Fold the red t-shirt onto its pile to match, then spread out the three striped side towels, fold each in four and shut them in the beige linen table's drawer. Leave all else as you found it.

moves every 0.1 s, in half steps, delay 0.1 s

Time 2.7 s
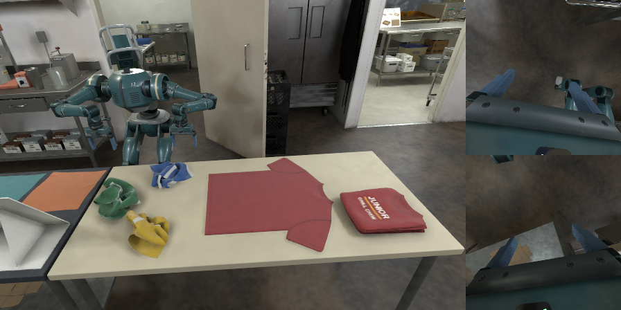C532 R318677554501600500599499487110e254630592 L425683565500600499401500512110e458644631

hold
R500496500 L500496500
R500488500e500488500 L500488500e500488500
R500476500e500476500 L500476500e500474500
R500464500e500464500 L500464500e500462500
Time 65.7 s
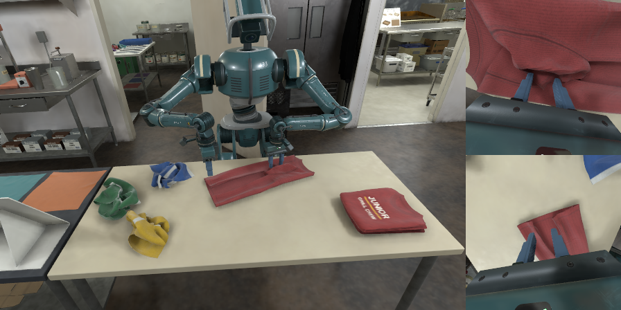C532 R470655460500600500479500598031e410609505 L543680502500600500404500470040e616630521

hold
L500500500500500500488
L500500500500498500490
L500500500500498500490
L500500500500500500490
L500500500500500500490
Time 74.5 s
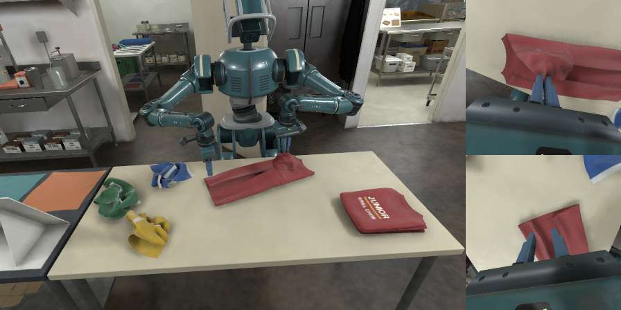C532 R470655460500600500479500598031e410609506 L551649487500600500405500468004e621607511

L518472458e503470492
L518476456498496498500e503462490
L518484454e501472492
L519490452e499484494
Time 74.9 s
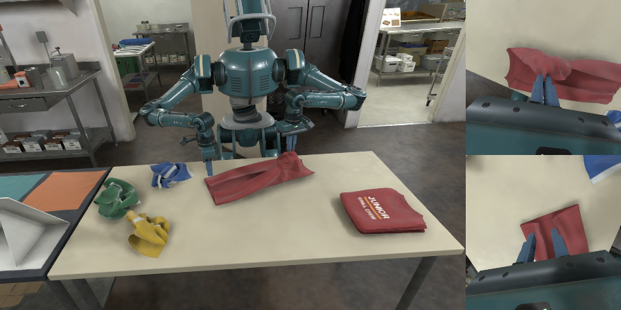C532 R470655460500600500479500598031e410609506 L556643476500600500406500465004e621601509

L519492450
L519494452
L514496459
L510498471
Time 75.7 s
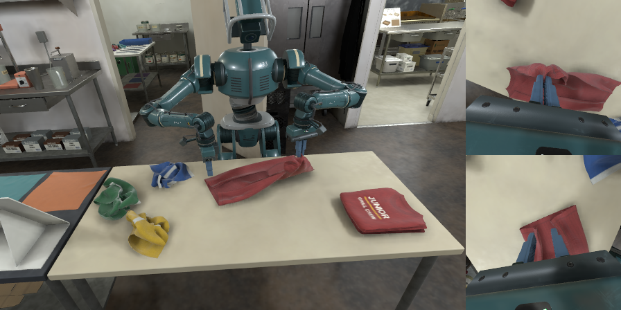C532 R470655460500600500479500598031e410609505 L560642465500600499406500465004e620599507

hold
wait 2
L497500510
L491500519498500500500
L484502530496500499500
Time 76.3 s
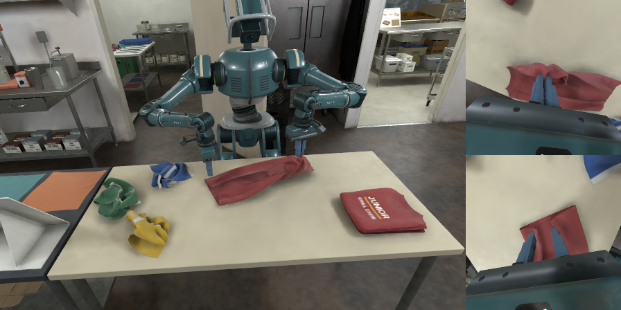C532 R470655460500600500479500598031e410609505 L559642467501600498406500465004e620600508

L481504538494500499500
L480506542494500499500
L480508542494500497500
L480510542492500497500
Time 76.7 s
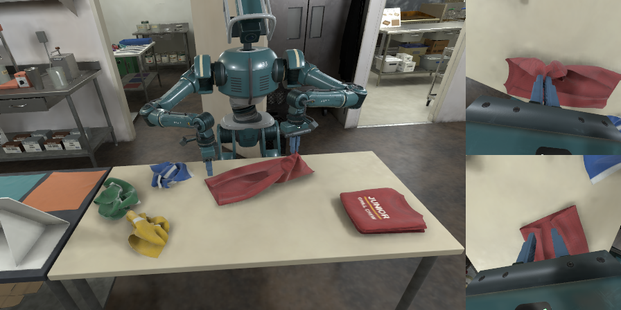C532 R470655460500600500479500598031e410609505 L555643476502600494406500465004e621601509

L478512541492500497500
L480514540494500497500
L483518538494500497500
L483522538492500499500
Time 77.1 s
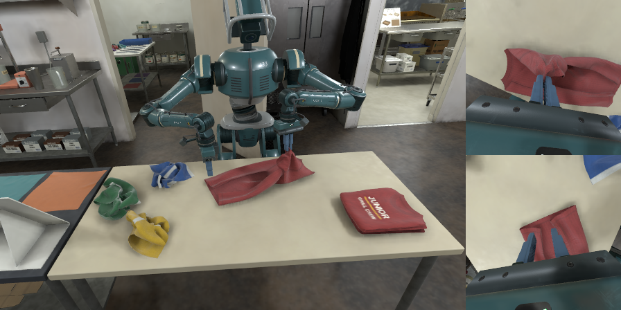C532 R470655460500600500479500598031e410609505 L551646484504599489406500465004e620604509

L483526536492500499500
L483528534494502497500
L486530532494502497500
L486530532492500497500e488514496
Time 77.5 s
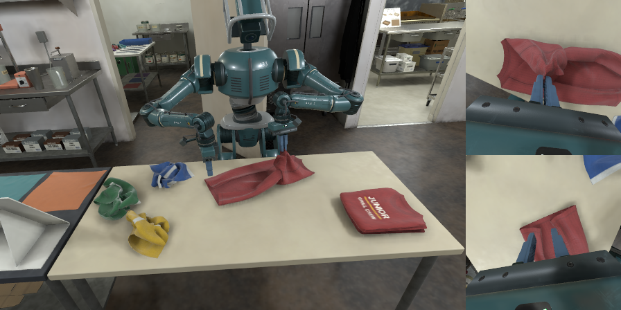C532 R470655460500600500479500598031e410609505 L547652491506598484406500466004e618608509

L488532533492500497500
L488534531492500497500
L488536529492500497500
L488536527490500497500
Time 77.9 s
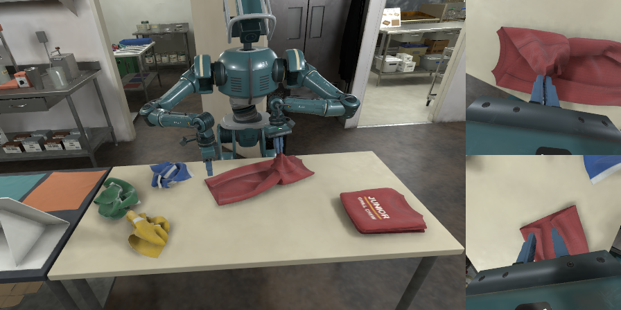C532 R470655460500600500479500598031e410609506 L544660498508597477406500466004e615612508

L490536527490500497500
L491540523492500497500
L491542519492500497500
L494544515492500497500
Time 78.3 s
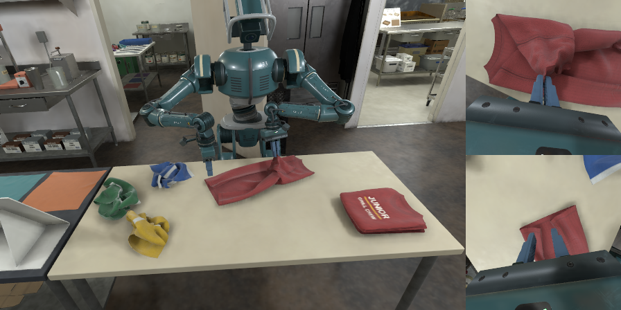C532 R470655460500600500479500598031e410609506 L543668502510595472406500466004e611619509

L494544513492500497500
L495536509494500499500e490516503
L497526504494500499500
hold
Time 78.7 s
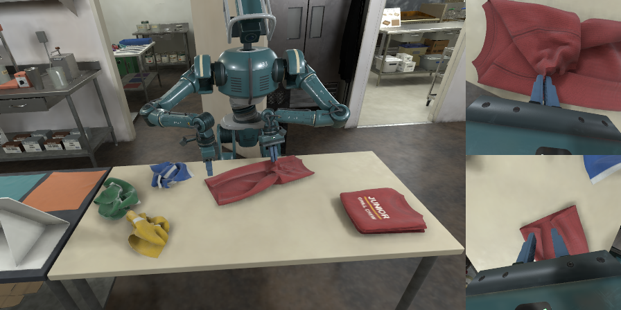C532 R470655460500600500479500598031e410609505 L542676504512594467406500465004e609623510

L500504500
hold
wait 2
R507506491
R517512480500496500500
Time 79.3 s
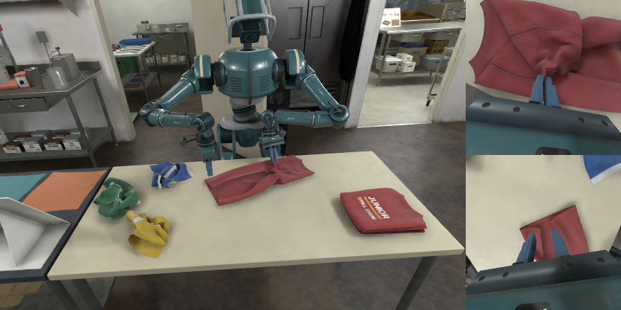C532 R470656460500600500479500598031e411609505 L542676504512593466406500466004e609623510

R528522470500494500500
R533530462500492500500
R533538462500492500500
R531542466500494500500
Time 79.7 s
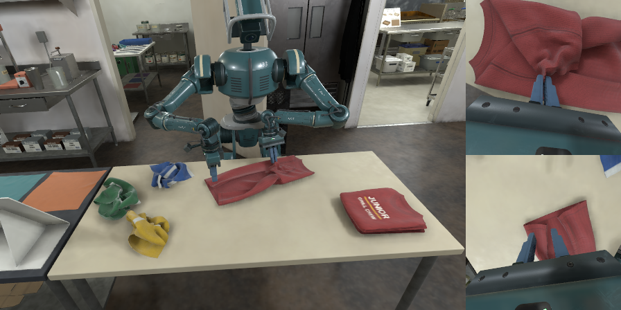C532 R476661453500600500474500597031e419612500 L542676504512593466406500465004e609623510

R524550471500494500500
R519554478
R510560489
R503560496
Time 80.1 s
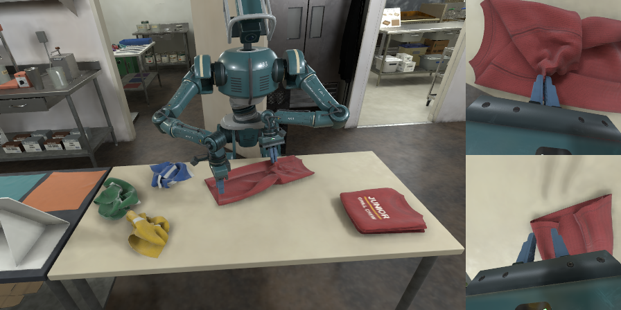C532 R481672448500600501471499596031e426616498 L542676504512593466406500465004e609623510

R500550498
R500536500
R500520500
R500506500498498502497
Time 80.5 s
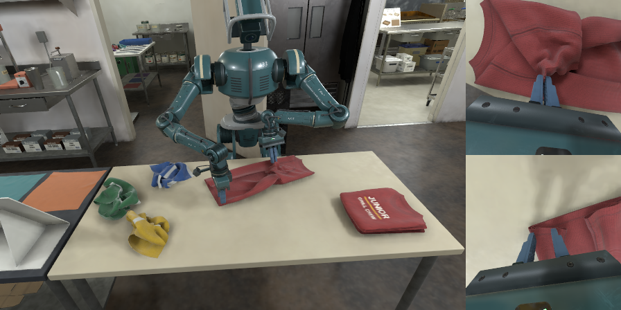C532 R481681448500600501471499596031e427619499 L542676504512593466406500466004e609623510

R500500500500498502496
R500500500500500500500
R500500500500502498503
hold
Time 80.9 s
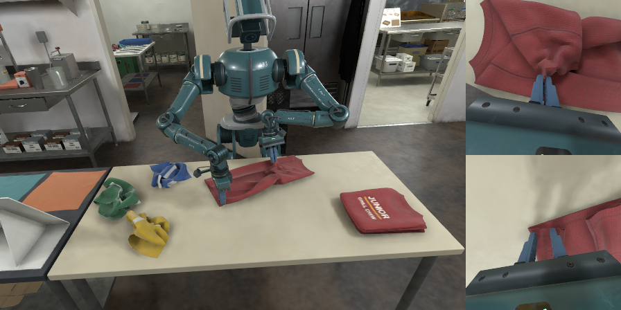C532 R481682448500600500470500596027e427619499 L542676504512593466406500465004e609623510

R500500500500500500500
hold
hold
R500504500
R500508500500498500500
